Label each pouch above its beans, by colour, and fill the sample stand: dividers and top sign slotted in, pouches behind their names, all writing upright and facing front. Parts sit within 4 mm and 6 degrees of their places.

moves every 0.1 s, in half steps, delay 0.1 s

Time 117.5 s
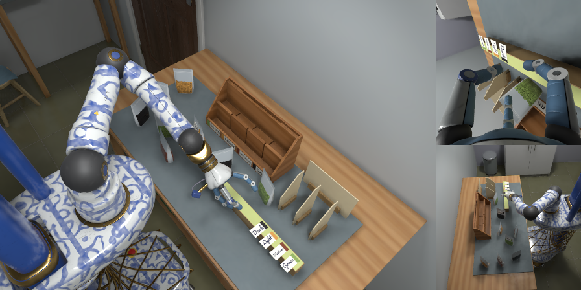C552 R515741377559564451505558582070t500479646i533519647m439536647e421665452

R544538433477486501500e527660479
R534528448480488501500e522614476
R525516468487492501500e519558484
R513506485e513522492
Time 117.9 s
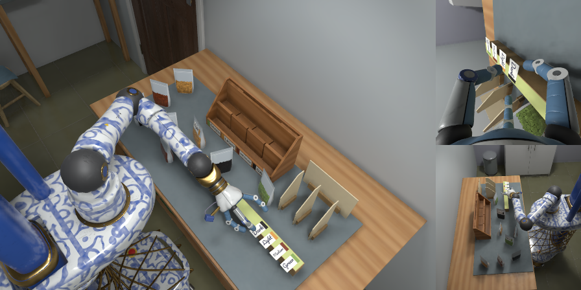C552 R525748363565556448496571570070t500479646i533519647m439536647e426700450

Re504506498
hold
R500500500498500499500
hold
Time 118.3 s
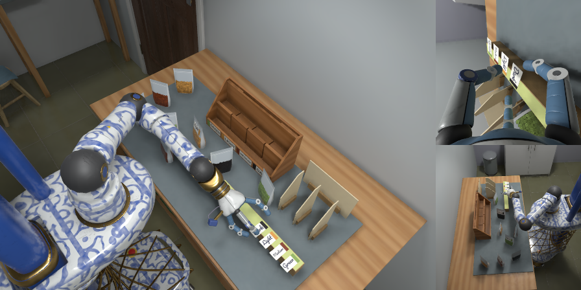C552 R527749361565555447495573569070t500479646i533519647m439536647e427703449

hold
R500508500
R500516497
R501518496e504506498
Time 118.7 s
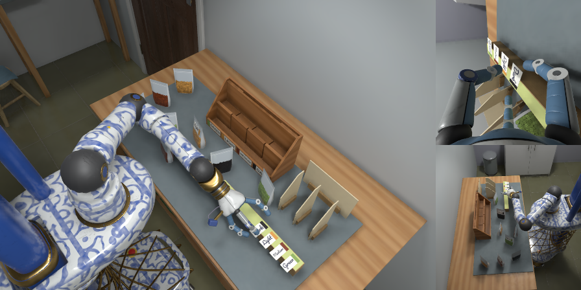C552 R527750361565554447495573568070t500479646i533519647m439536647e427703449

R501516498e506500499
R501510498e506498499
hold
R500500500
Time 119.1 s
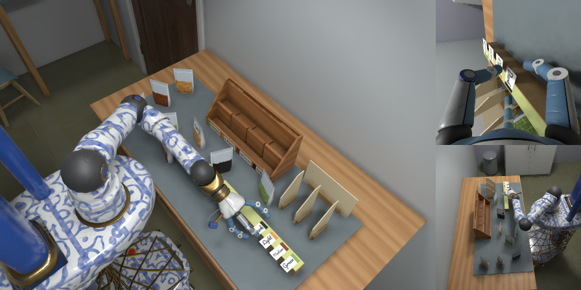C552 R527753360565554447495573568070t500479646i533519647m439536647e428704448

hold
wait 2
Rt500509502i493496502
Ri494496502
Rt500510500i494496502
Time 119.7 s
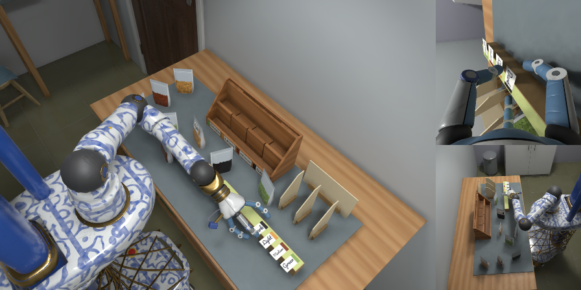C552 R527753360565554447495573568063t500485648i529517648m439536647e428704448

Rt500507499i494496502
Ri493497502
Rt500502499i492496501
Ri490495499
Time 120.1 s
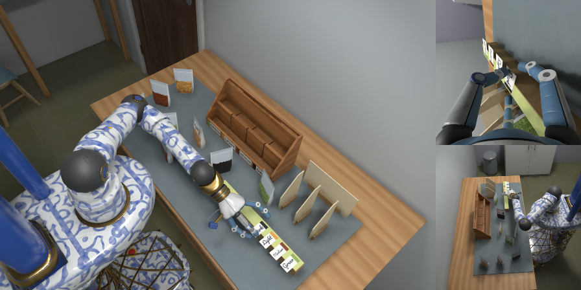C552 R527753360565554447495573568053t500492647i522513651m439536647e428704448

Ri489494498
Ri489493497
Ri491494497
hold
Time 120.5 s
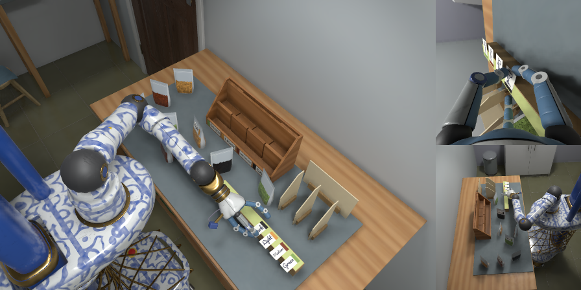C552 R527753360565554447495573568044t500492646i510506648m439536647e428704448

hold
R500496500t500501500i496498498
R500494500i493497497
R500490500i491496496
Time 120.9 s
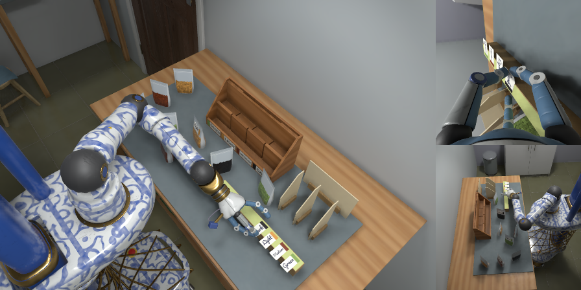C552 R527753360565554447495573568043t500492647i509505647m439536647e428703449

R500484500t500501500i490496495
R500474500
R500468500t500502500i495497497
R500480500i499497498
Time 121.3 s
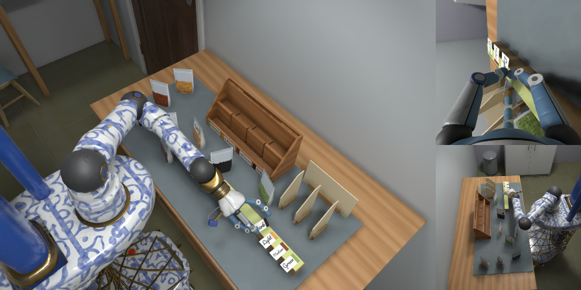C552 R527748361565554447495573568040t500491647i503504645m439536647e429700450

Rt500503499i503497500
R501498498t500504497i506496501
hold
hold
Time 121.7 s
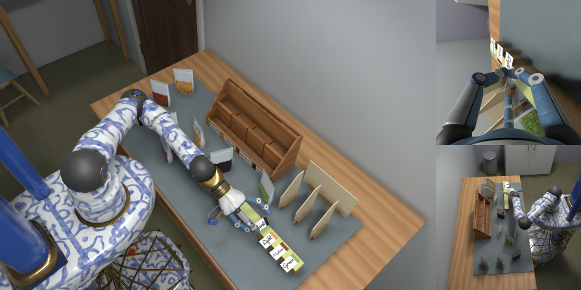C552 R527747360565554447495573568041t500492646i507503646m439536647e429699450

hold
R500478500t500499501i499501500
R496456502501502498500t500499501i498501500e499464509
R485454511510510500500t500498500i499501499m499501500e504420512
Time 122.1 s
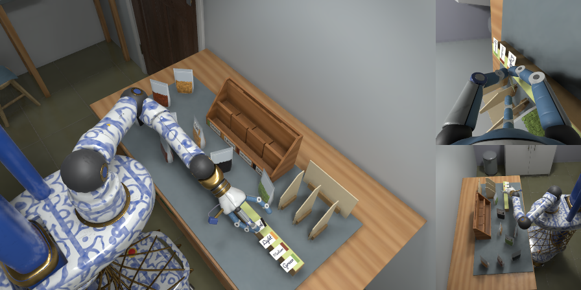C552 R527744360565554447495573568042t500492646i509503647m439536647e429698450

R475460522516518501500t500498500i500501499m498501500e502374514
R473470525514516500500t500497500i502501499m497502500e495374507
R473480525510514500500t500497500i503502500m497502500e490398498
R471486524509512501500t500487500i513508500m493504500e487406494
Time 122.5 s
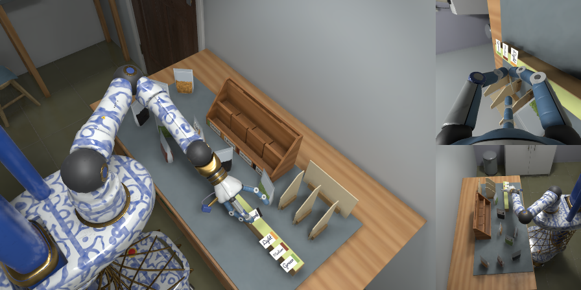C552 R521736366559560446504565576047t500489647i510505646m436537647e428671452

R471486524509512501500t500477500i525515499m493504500e491392484
R471490521509512501500t500473500i534520498e513358460
R470490525509512501500t500472500i539523495e545308414
R466482535510514500500t500474500i538522493e553300379
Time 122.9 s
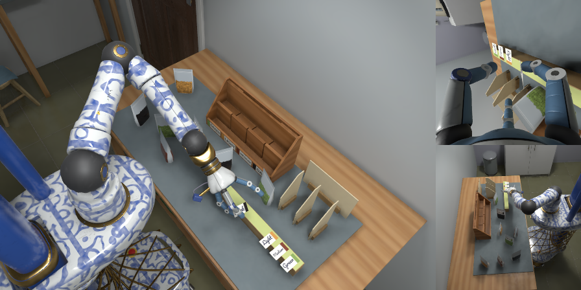C552 R514733371554564445510560579095t500461647i541523645m429541647e431641443

R456476542513516499500t500480500i531519492e527346385
R449476545513516499500i521513494e499404414
R441476554512520501500i510506497
R426470568516526501500i500500501
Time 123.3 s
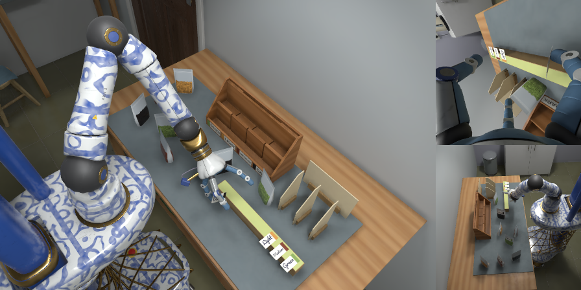C552 R505728380549567445519554582131t500442647i569540639m429541647e433619426

R412466577519532501500i495497503
R406466583518534503500i491495505
R407470584515534503500i489493506
R409472585513536502500i488493505
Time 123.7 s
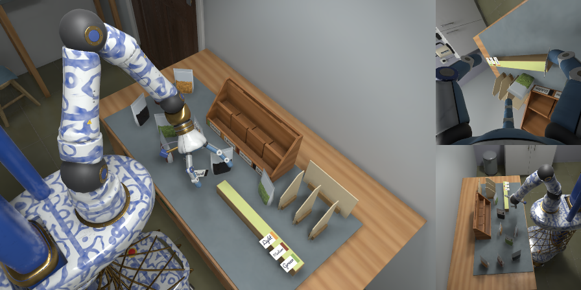C552 R483720399535575444540542582126t500441647i563537643m429541647e424605410

R408476587513536502500i488493504
R409480585512536501500i490494503
R408484587510536500500i492495502
R408490587509536501500i494497501
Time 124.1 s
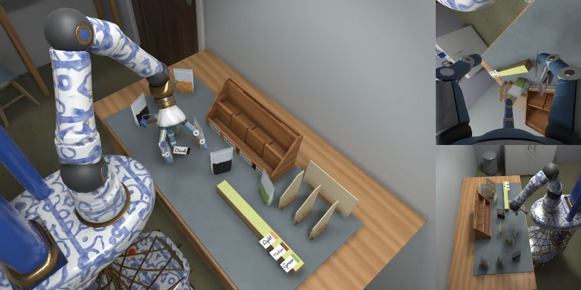C552 R465715415523579443558536573117t500441647i552530647m429541647e420604408

R408494587509538501500
R408498590507540500500
R408504590504540501500i500499500e475530546
R409512588504540501500i501500500
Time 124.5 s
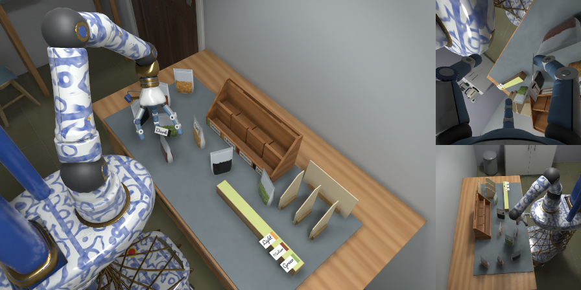C552 R442713436506582443578531554114t500441647i548528647m429541647e414608416

R416514583503538500500i502501500
R426516571502532501500m500499500
R444516556500524503500i502501499m502499500
R465514536499518502500i502501499m503498500
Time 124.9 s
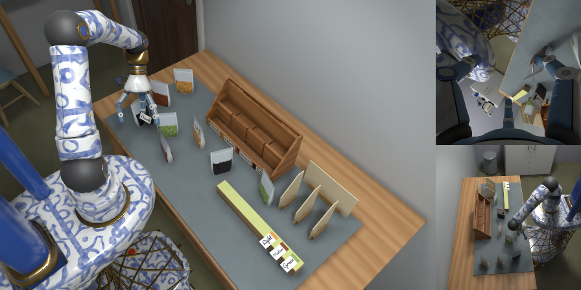C552 R426716451493582444589531535115t500441647i549528647m430541647e411615425

R482510519500510500500i502501499m504498500
Rm503498500
R497502500m503498500
Ri501501500m503498500
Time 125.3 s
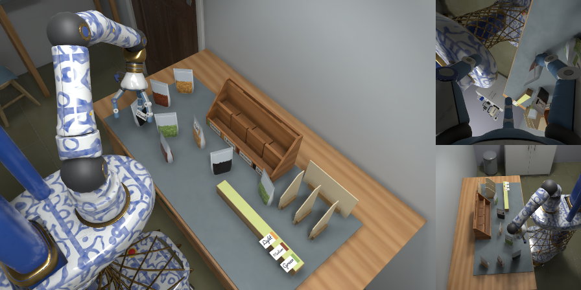C552 R423717454491582444590531531112t500442647i551529646m435538647e410617427

Rm504498500
Rm504498500
Rm504498500
Rm504498500
Rm504498500 B504505500
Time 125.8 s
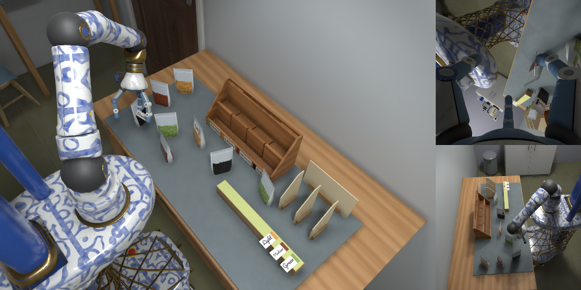C552 R424717454491582444590531531109t500442647i552530647m440535647e410617427

Rm504497500 B511516500
Rm504497500 B519528500
Ri500499500m504497500 B522532501
R500500503m504498500 B520528501
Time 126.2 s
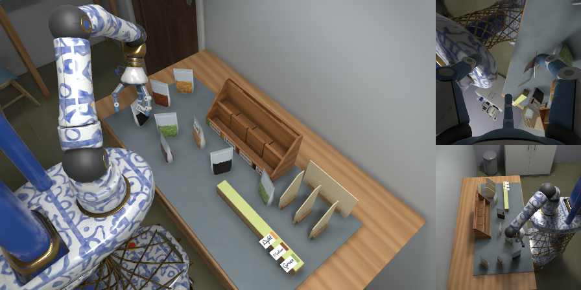C552 R422717466491582444590531531105t500442647i552530647m445532647e409617439

Rm504498500 B511516500
Ri499500500
hold
hold
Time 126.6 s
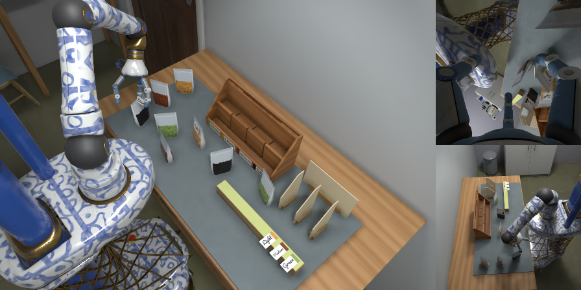C552 R421717471491582444590531531102t500442647i552529646m448530647e408617444

hold
hold
hold
hold
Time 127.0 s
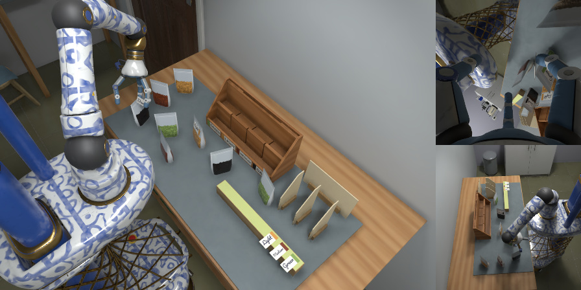C552 R421717471491582444590531531102t500441647i551530646m448530647e408617444

R482496515500506500500
R464492531500514500500
R444490549497522500500
R433488558497526500500
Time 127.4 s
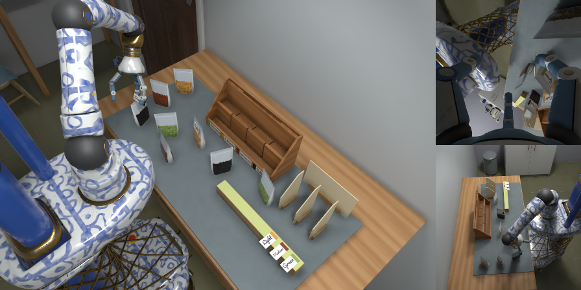C552 R414715477485582445592531522102t500441647i551530646m448530647e407619446

R437494556496526499500i499499500
R448502547496524499500
R464516534497520500500
R478522521499514502500
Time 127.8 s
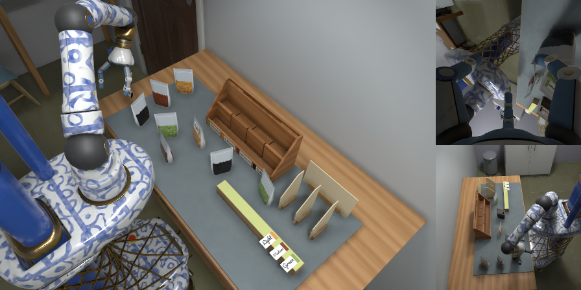C552 R402716488477580445595531505101t500441647i551529646m448530647e404626452

R490516510499508502500
hold
hold
Ri500501501
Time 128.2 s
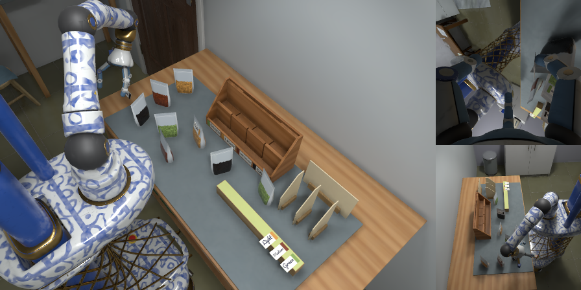C552 R401718489474580445595531501101t500441647i551529646m448530647e405628453

hold
hold
hold
Ri500500499
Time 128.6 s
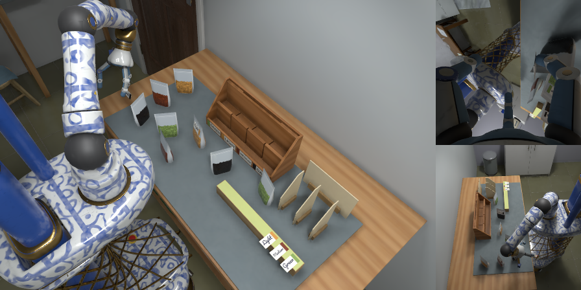C552 R401718489474580446595532501102t500441647i551530647m448530647e405628453

R497500500502506497500
R493502503503514492500
R489502502506524487500
R487504505509532484500i501500500
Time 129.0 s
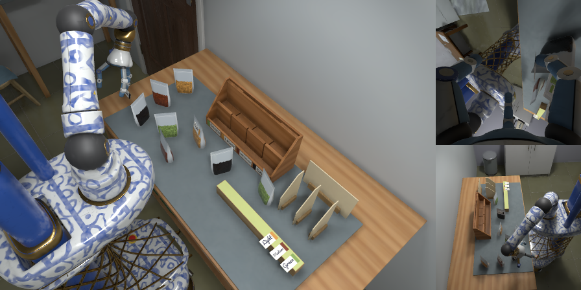C552 R399719490473583450596526492102t500441647i551530646m448530647e403626452

R488506504508530486500
R491504503505524489500
R493502503503516492500
hold
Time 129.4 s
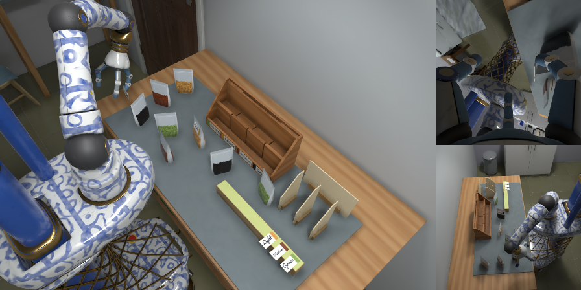C552 R397720491472587459595519475102t500441647i551530647m448530647e401622449

Ri500499500
hold
hold
hold
R499520502
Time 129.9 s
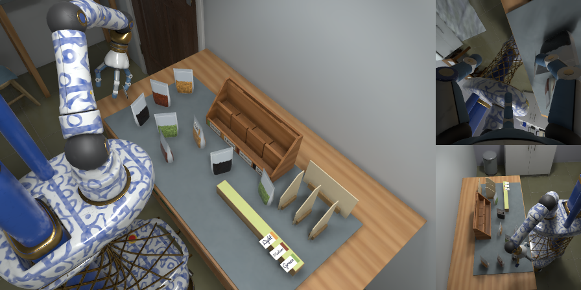C552 R397720491472587459595518475102t500441647i551529646m448530647e401622448

R496540502498500499500
R498556503
R500560500498500499500
R506548499i500501500
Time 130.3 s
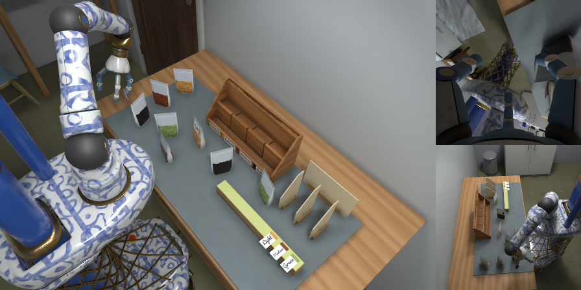C552 R397729491473587458595517474102t500441647i551529646m448530647e400628453

R510530500
R514516500i499501500
R517506500e502506504
R520502502e502506504
